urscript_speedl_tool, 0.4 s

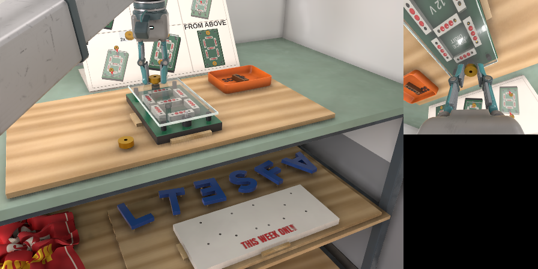R -107 279 774, 0 100 0, -100 0 1, 26. Base. Camera 347, -1 48 88, 100 1 0

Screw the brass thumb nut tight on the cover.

speedl(in_tool([0.000, 0.000, 0.001, 0.00, 0.00, -1.92]), a=5)
rq_move(145)
set_base([0.000, 0.000, 0.000])
